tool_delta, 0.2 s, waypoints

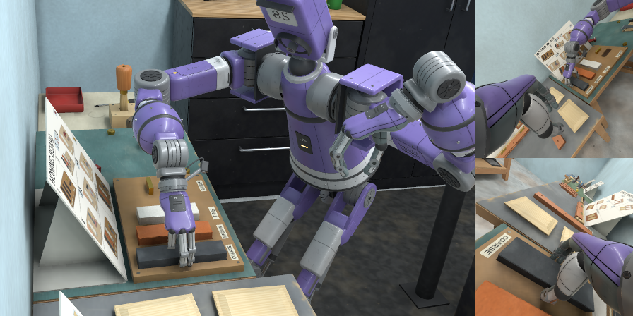R -51 799 1082, 1 100 -1, 28 -1 -96, 61, tips 15 8 125, 24 84 126, 6 84 125, -10 41 59. L 269 494 974, 0 100 0, 100 0 -6, 30, tips 15 -24 124, 21 -69 126, 4 -69 125, -12 -70 122. Base. Camera 834, 4 45 89, 100 -9 0

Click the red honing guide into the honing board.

R499500499500500500495t500505500i500497500m500496500r500499507 L500500500500500500501t500500500i500500500m500500500r500500500 B500500500
